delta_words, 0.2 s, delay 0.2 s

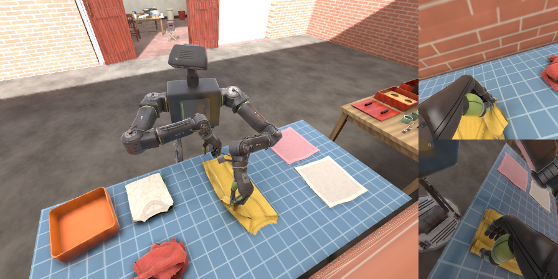R 0 740 700, -28 95 -9, 91 30 28, 30, tips 15 25 124, 21 70 125, 4 70 125, -12 70 122, -28 72 109. L 99 721 403, -34 92 -21, -54 0 84, 0, tips 13 -41 125, 22 -49 125, 2 -49 126, -12 -46 122, -27 -49 109. Base. Camera 1607, 0 68 74, 100 0 0

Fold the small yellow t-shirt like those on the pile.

R left 13 up 16 near 5 tipaway 3 cw 6 tipright 9 close 1t500500500i500500500m500500500r500500500l500500500 L left 29 down 8 near 17 tipaway 4 cw 7 tipright 7t506468484i496518491m503510494r500500500l500500500
